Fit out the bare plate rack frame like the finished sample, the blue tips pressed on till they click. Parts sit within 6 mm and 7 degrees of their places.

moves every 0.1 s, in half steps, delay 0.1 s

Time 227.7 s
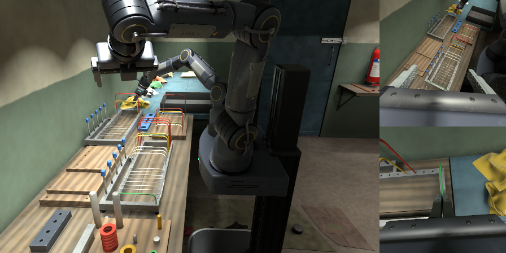C523 R407628644447585502504500600002e500550603 L459536405475564573595500533110e537502407

R503508499
R501510498
R500510500
R502508501
R503502499
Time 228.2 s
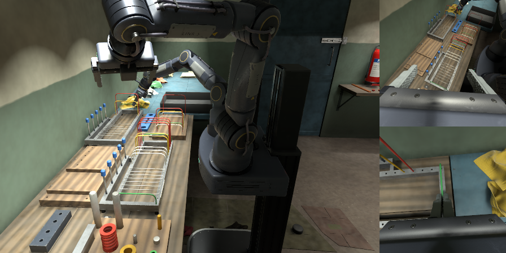C523 R407631644447585502504500600002e500552603 L459536405475564573595500533110e537502407

hold
hold
R503500499500500500510
hold
hold
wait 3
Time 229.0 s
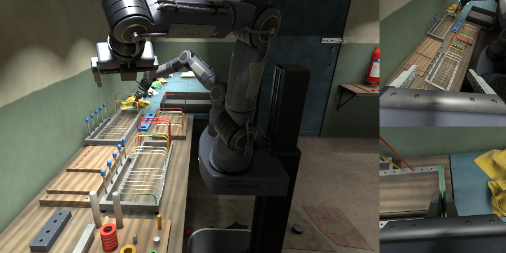C523 R407632644447585502504500600012e500552603 L459536405475564573595500533110e537502407

hold
R501480498
R503456499
R508436495501502498500
R519426488e523452489
R538440478500500494500
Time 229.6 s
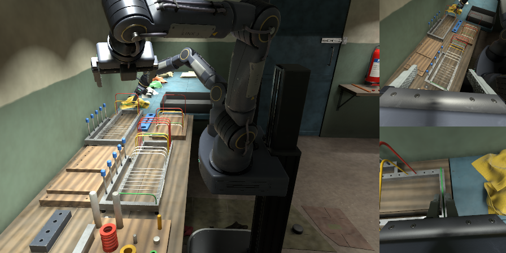C523 R408622643448585503505500600012e503544601 L459536405475564572595500533110e537502407

R561468467500498489500
R579486455499498487500
R588496447499500485500
R595500446499500485500
R595502446497500484500
